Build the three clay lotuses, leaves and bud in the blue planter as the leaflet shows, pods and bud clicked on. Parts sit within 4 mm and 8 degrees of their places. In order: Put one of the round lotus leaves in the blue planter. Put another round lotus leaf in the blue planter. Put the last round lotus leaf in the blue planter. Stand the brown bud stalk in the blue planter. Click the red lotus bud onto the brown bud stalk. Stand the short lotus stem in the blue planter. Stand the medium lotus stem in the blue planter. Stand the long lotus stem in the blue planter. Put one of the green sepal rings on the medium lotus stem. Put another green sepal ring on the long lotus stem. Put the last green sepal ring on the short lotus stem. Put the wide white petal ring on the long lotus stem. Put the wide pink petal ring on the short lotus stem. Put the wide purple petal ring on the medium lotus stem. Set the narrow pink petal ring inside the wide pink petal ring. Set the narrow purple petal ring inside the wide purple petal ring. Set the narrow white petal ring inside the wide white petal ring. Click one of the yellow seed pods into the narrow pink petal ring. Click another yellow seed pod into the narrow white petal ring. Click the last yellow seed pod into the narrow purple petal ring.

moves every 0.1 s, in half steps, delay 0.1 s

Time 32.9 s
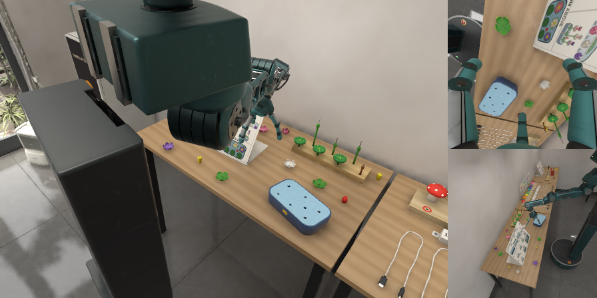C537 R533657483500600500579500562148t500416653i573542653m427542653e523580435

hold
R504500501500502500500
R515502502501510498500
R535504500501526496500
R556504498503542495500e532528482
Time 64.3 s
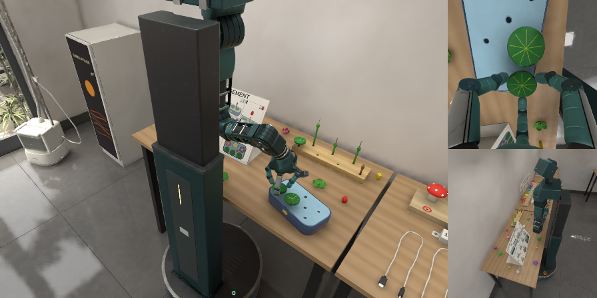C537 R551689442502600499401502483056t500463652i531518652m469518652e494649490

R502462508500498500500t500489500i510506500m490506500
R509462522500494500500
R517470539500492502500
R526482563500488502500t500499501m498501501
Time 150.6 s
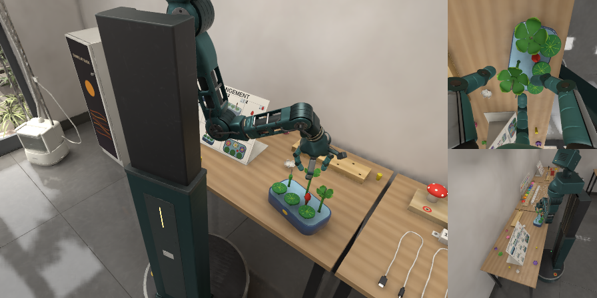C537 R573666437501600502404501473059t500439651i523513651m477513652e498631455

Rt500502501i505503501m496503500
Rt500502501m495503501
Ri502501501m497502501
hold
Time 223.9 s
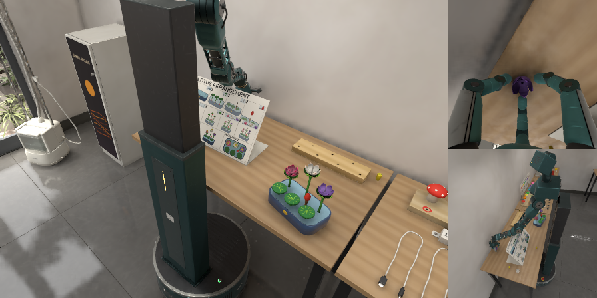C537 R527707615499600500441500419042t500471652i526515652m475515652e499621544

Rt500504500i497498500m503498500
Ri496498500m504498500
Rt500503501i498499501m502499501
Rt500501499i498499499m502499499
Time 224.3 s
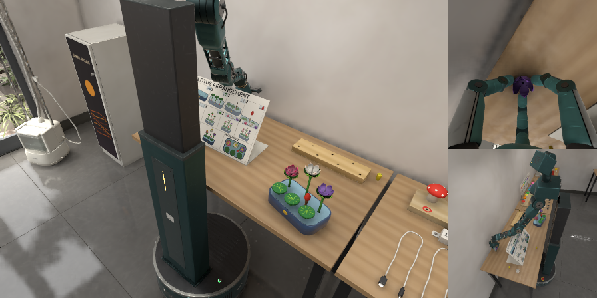C537 R527707615499600500441500419035t500474653i523513652m478513652e499621544

Rt500504498i494496497m506497497
Rt500507496i490494495m510494495
R500498500m509495496
R500492500
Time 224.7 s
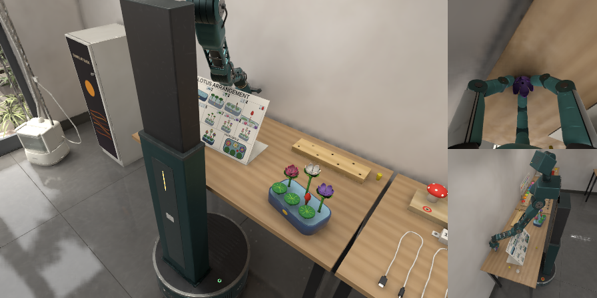C537 R527707615499600500441500419032t500476651i521512651m479512651e499621544

R500484500t500506498
R502470496498502500500
R503456490498504500500
R508446471496510502500
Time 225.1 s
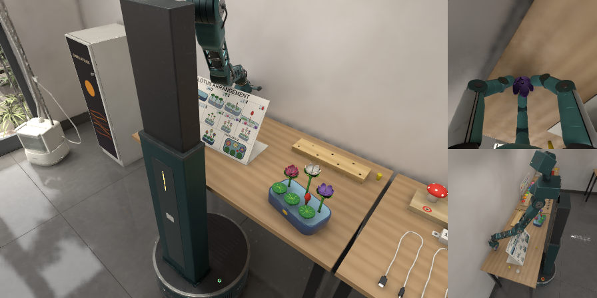C537 R527700614499600499440499420032t500475651i521512651m479512651e498623540

R514442453492518503500
R525450436490528503500
R534460425490534503500
R539468416492536503500
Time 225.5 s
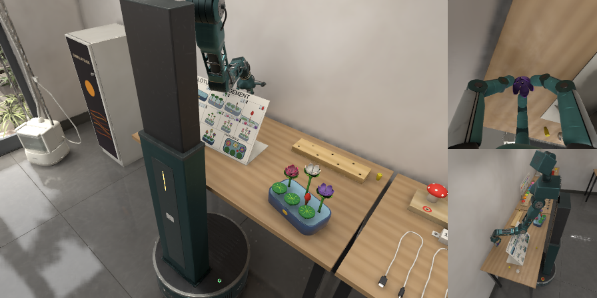C537 R532690601497600495426494433032t500475651i521512651m479512651e497628531

R543472414494536500500
R547474410498534498500
R548474406502530496500
R548472404504524496500
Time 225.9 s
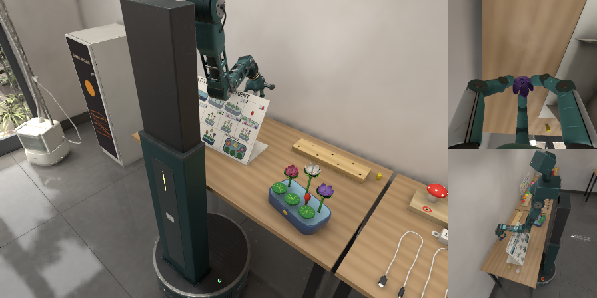C537 R541683582496600495412494453032t500475651i521512651m479512651e496632519

R548470406503520494500
R546470406503518494500
R546470406503518494500
R544470406500520496500
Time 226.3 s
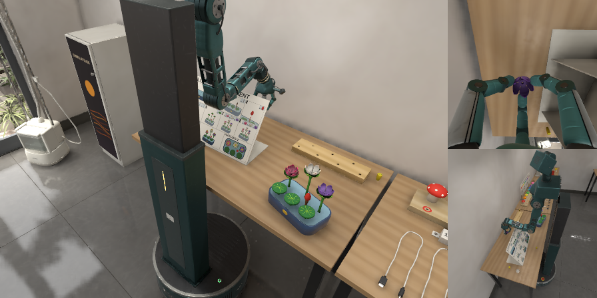C537 R552677562500600500406500466032t500475651i521512651m479512651e492634508

R542470404498520498500
R542472404498522500500
R540474402498524502500
R538476403498526504500
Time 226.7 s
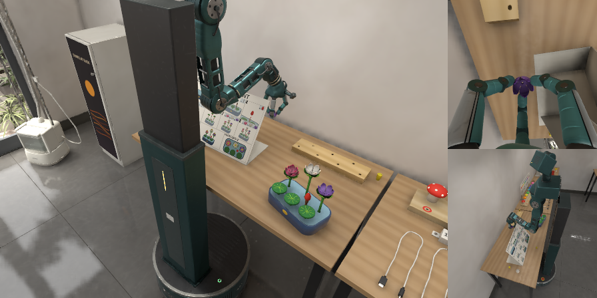C537 R560671541499600500402499482032t500475651i521512651m479512651e491634504

R536478401496528504500
R532478399498528502500
R530478397498528500500
R526478396498528498500
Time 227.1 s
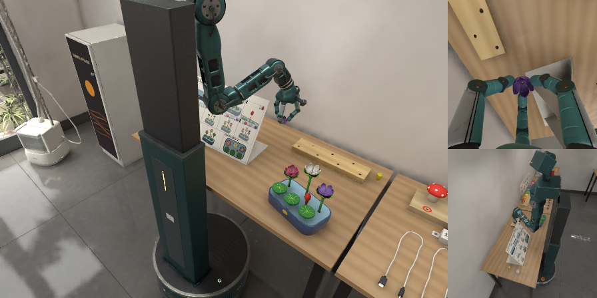C537 R567666519497600500400497503032t500475651i521512651m479512651e493634503

R524478396500528496500
R522480396500528496500
R520480396498530496500
R520478396498530496500
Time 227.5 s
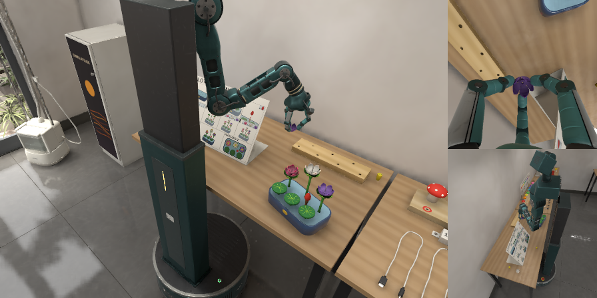C537 R572661497500600501403500524032t500475651i521512651m479512651e496634500

R518478396498530496500
R517478394498528498500
R519478394496528500500
R520478396498530502500
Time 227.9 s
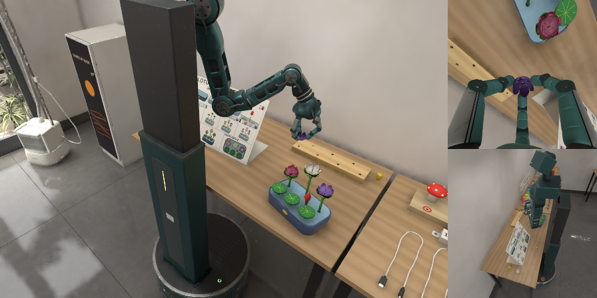C537 R576657474501600500410501544032t500476651i521512651m479512651e504632495

R520478396498530502500
R519480394498530502500
R519484394500530502500
R517488394500530502500
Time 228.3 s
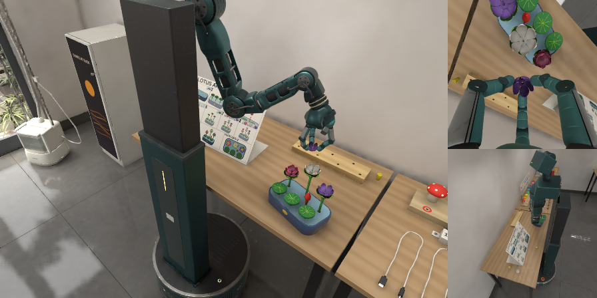C537 R580653451499600500423499563032t500476651i521512651m479512651e515628486

R517494394498530500500
R516502398498530498500i492494496m507495497
R512510405498528498500i492494496m507495497
R508518423498524498500i492494496m507495497
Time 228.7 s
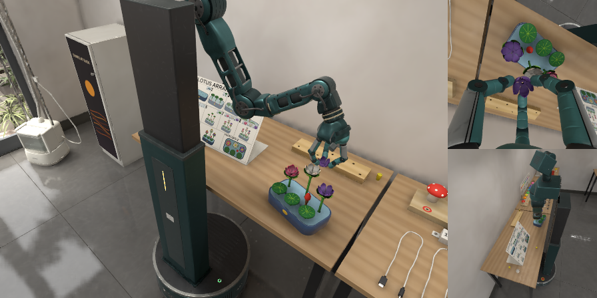C537 R583653429499600501438499579032t500476651i521512651m479512651e522622475

R505524443498516498500i492494497m508495497
R504526470498508498500i492494497
R501520488498504498500i492494497m507495497
R500510498i492494496m507495497
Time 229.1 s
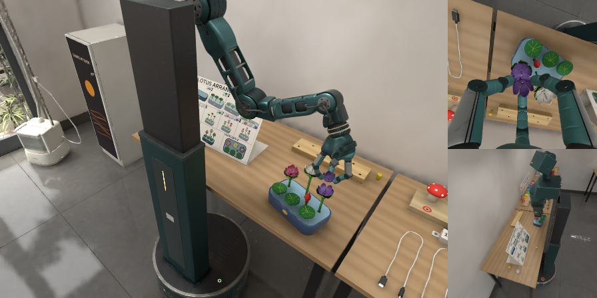C537 R584658421500600500445500583032t500476651i521512651m479512651e523620472

Ri492494496m507495497
Ri492494496m507495497
Ri492494496m507495497
R500502500i492494496m507495497
R500506500i492494496m507495497
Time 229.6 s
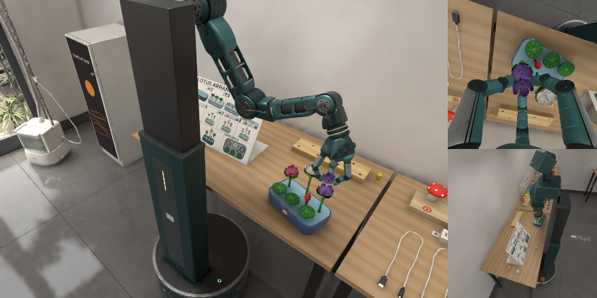C537 R584658421500600500445500584032t500475651i521512651m479512651e523620472

R500512502i492494496m507495497
R502520502i492494496m507495497
R502526502i492494496m507495497
R502526500i492493496m507494497
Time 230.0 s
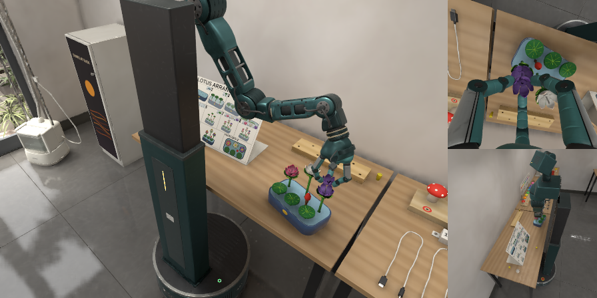C537 R584661421500600500445500584032t500475651i521512651m479512651e523621473

R500522500i492493496m507494497
R500520500i492493496m507494497
R500520500i492493496m507494497
R500518500i492493496m507494497
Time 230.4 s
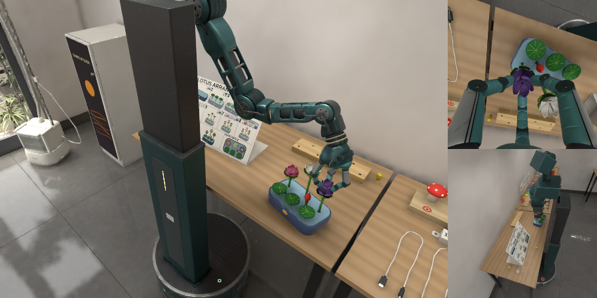C537 R585666421500600500445500584032t500475651i521512651m479512651e522621473

R500514500i492493496m507494497
Ri492493496m507494497
R500502500i492493496m507494497
Ri492493496m507494497
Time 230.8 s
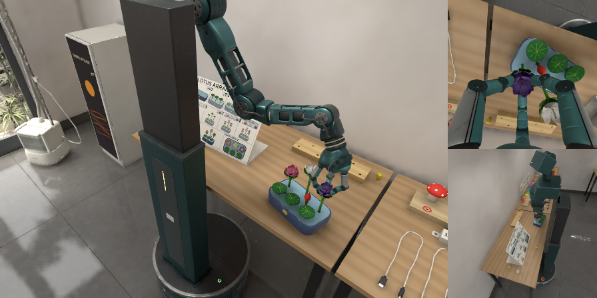C537 R585669421500600500445500584032t500475651i521512651m479512651e522622474

R500500500500500502500i492493496m507494497
Ri492493496m507494497
Ri492493496m507494497
Rt500505499i494495498m505496498
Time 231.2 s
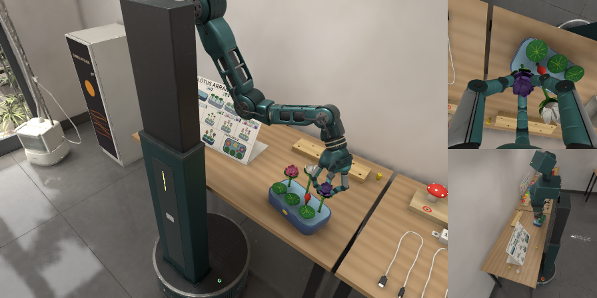C537 R585669421499600500445500584032t500475651i521512651m479512651e522621473

Rt500502499i498498499m502498499
R500498500t500499500i501500500m499500500
Rm499501500
R500496500t500498500i501501500m498501500
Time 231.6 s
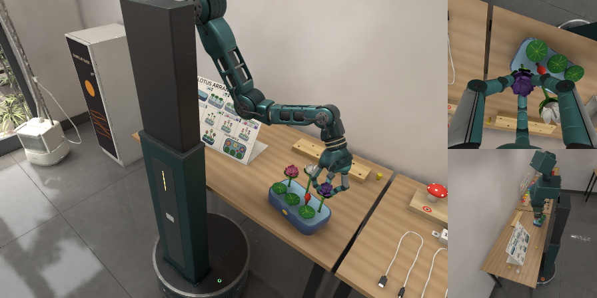C537 R585669421499600500445500584035t500474652i523513652m478513652e522621473

R498492500t500497500i502501500m498501500
R498484502t500494500i505503500m495503500
R498468502t500488500i510506500m490506500
R498454506500498500500t500489501i510506501m490506501
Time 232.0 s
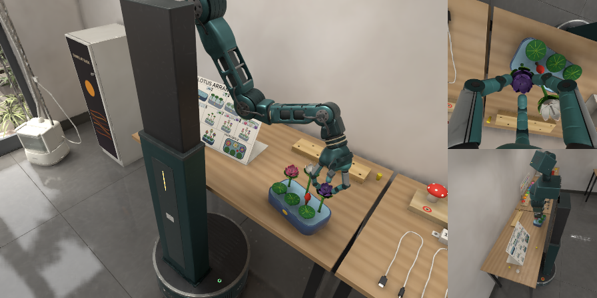C537 R584665421499600500445500584047t500468652i527516652m473516652e522621473

R494450519500494500500
R485454537500490502500
R473464562500484504500m498501500
R465474581500478504500
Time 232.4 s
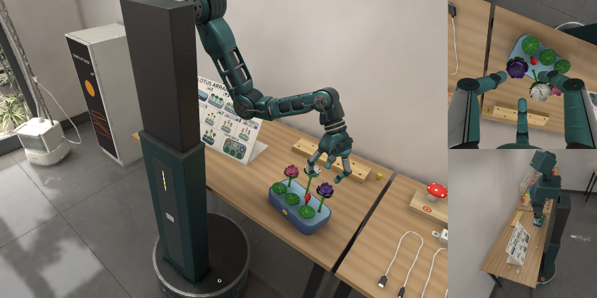C537 R581655429499600499439500579062t500460653i534520653m466520652e520623477

R456486594500476502500
R450494598502476502500
R446498599502476500500
R446498597504478498500
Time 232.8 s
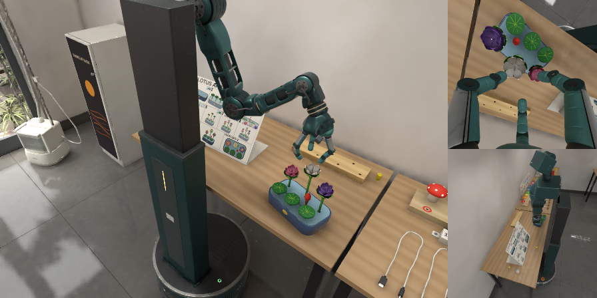C537 R571653449499600499426500567063t500460653i534520653m465520652e509630487

R444496597506480498500
R446494599506482498500
R448494601504482500500
R450496600502482502500
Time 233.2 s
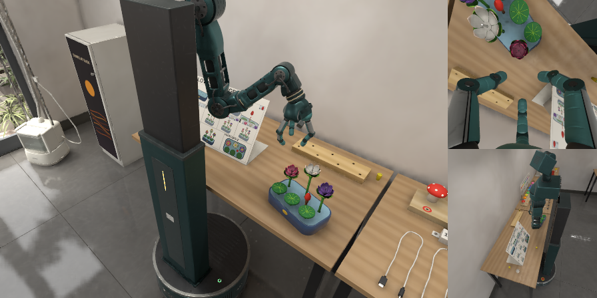C537 R559652470501600501417500556063t500460653i534520653m465520652e495634497

R452498602498478504500
R452500600495476506500
R452500594489474511500
R451502588483472511500
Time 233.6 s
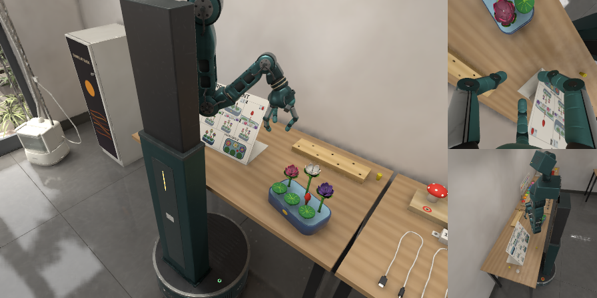C537 R549651491497600495409499541063t500460653i534520653m465520652e483635500

R454502580479470510500
R456500572479470508500
R455500566478470504500
R453498562478470502500
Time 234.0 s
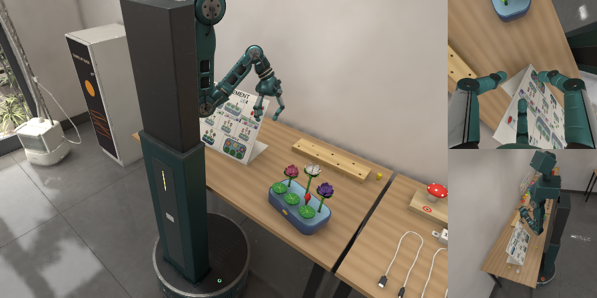C537 R539651506495597477402500520063t500460653i534520653m465520652e479634496

R451498558480470498500
R448498556483468493500
R446500555487466491500
R444502551491466491500
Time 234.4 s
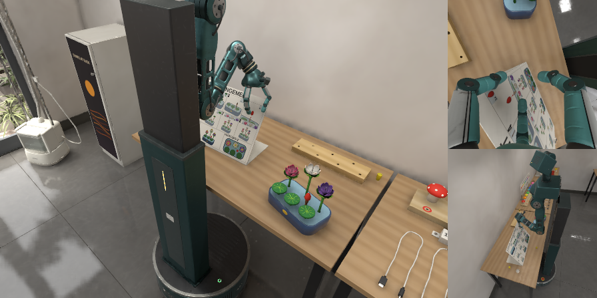C537 R528650518507593465400506496063t500460653i534520653m465520652e479634490

R443506545495466490500
R441508541501464492500
R441512539508464495500
R439516535510464497500
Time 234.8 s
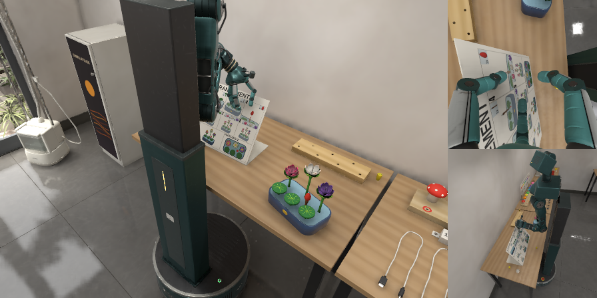C537 R516651527522592468405513470063t500460653i534520653m465520652e484633482

R436518531512464501500
R436522529514464505500
R430526528515466511500
R424528528515468513500
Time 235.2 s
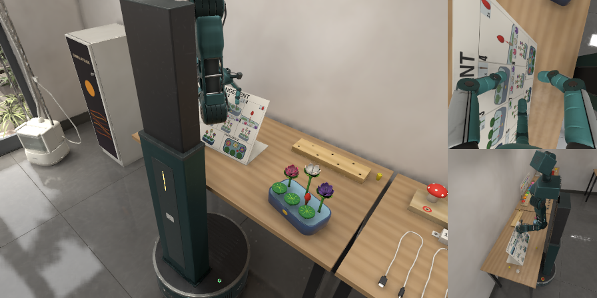C537 R502656533527595484416515448063t500460653i534520653m465520652e493631478

R414532531515470517500
R406536534514472519500
R401536538511478517500
R399534542509484517500
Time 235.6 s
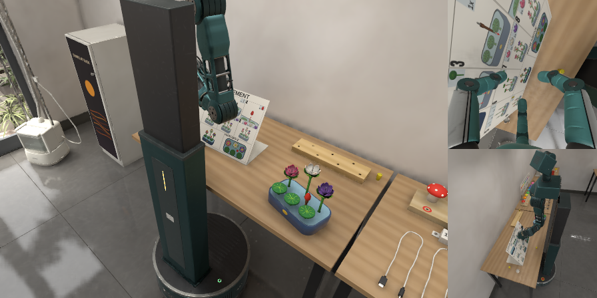C537 R483663540518598497426512433063t500460653i534520653m465520652e499632483

R399532544507490515500
R399530546505496514500
R402528548505500512500
R404526550505504512500
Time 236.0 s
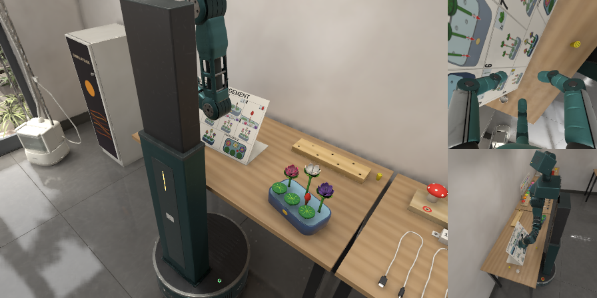C537 R462669550509600502428508431063t500460653i534520653m465520652e490634495

R406526554503510510500
R411530560503516510500
R419536563501522510500
R431542564499528508500
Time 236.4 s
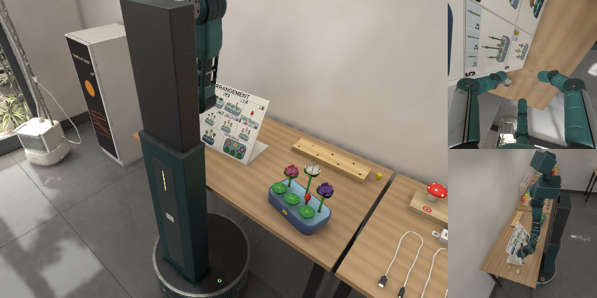C537 R442676563503600503421505439063t500460653i534520653m465520652e475634508

R451546562498534506500
R469550557498536506500
R484554549498536504500
R497556540498534502500
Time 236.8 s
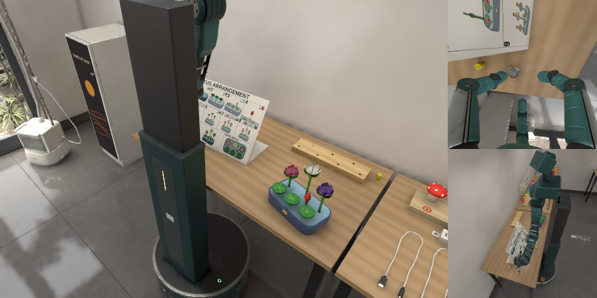C537 R434687575500600501407501462063t500460653i534520653m465520652e464629521

R504554530498528500500
R508550519500522500500
R507538509500514500500
R504524504
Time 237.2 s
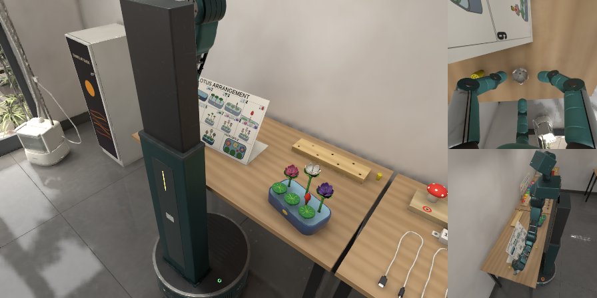C537 R435698580500600500402500478063t500460653i534520653m465520652e460626528

R502510500
hold
R500500500
R500500500500502500500
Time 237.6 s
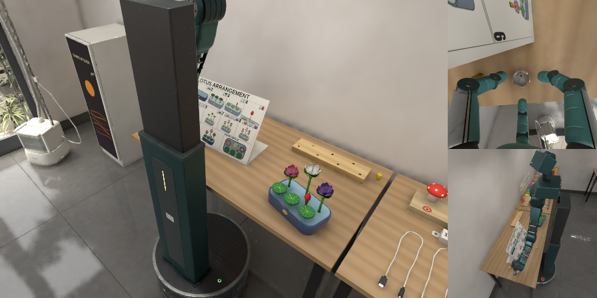C537 R436699580500600500402500479063t500460653i534520653m465520652e460626528

hold
R500500500500500500500
Rt500503500i497498500m502499500
R500506500t500509500i492496500m507496500
R502514500500502500500t500512500i489494500m510494500
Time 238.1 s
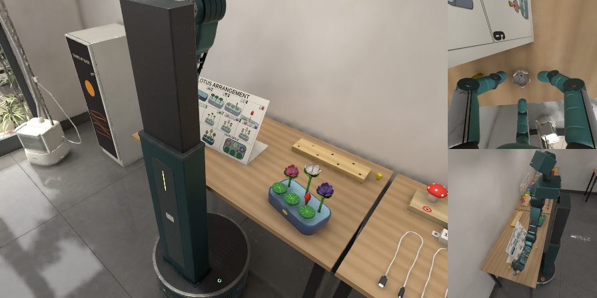C537 R435699580500600500402500479060t500462653i533519653m466520652e460626528

R502524502500504500500t500513500i489494500m510494500
R502532504502504500500t500506500i495497500m509495500
R502528502t500504500i496498500m504498500
R500518500i498499499
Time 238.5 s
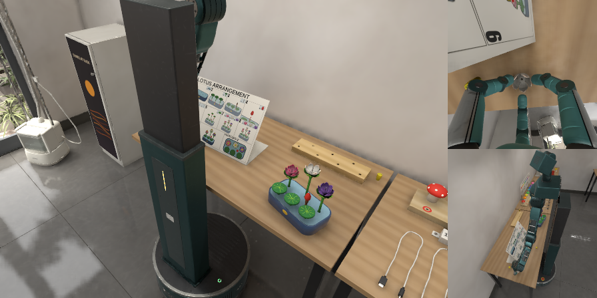C537 R436705580501600500402501482035t500475653i523513653m477513652e459625530

R500508500t500505498i493496497m504498498
Rt500509497i489494496m509495496
Rt500510496i489493495m511494495
Rt500506498i493496498m507496498
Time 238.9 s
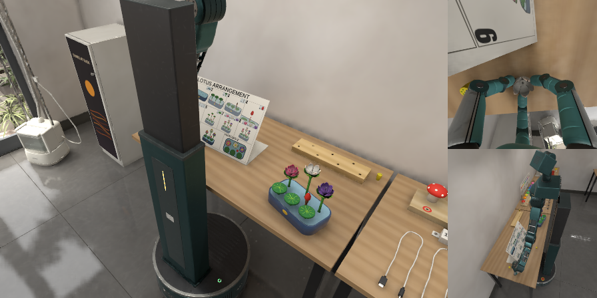C537 R436706580500600500402500481032t500476652i521512652m478513652e458625530

Rm506496498
R500500500
R500494500i492496497
R500484500
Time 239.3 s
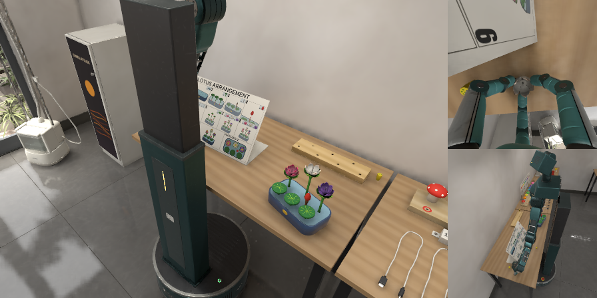C537 R436706580500600500402500481032t500476652i521512652m478513652e459625530

R500466498500498500500
R497448492500494500500
R497430482502484500500
R500422470504474500500t500507497i490495496m508495496
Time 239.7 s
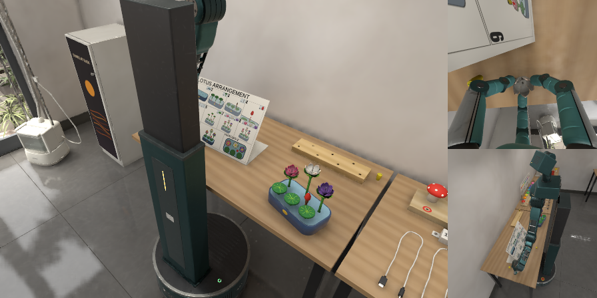C537 R435697579500600501402500478032t500476652i521512652m478513652e462627525

R511422459506468498500t500508497i489494495m509495496
R524428450506464498500t500509497i489494495m510494496
R546438446504466498500i489494495m509495496
R568446444502470496500
